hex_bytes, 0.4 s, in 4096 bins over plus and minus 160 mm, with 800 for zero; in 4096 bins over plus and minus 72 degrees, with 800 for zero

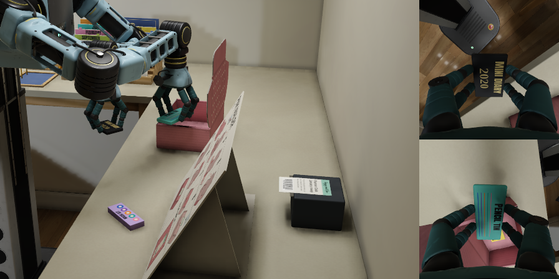R -79 537 1470, 1 100 -1, -86 2 51, 45, tips 19 -30 131, 19 31 131, -19 30 131, -19 -31 131. L -292 618 1580, 0 100 0, 76 0 65, 51, tips 19 34 131, 19 -33 131, -19 -33 131, -19 34 131. Base. Camera 655, 1 39 92, 100 -3 0

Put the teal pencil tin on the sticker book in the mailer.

36A8F08247E1803671BAD800800800800800800800800800800800800807807800800800800AD9800800800800800800800800800800800800800800800
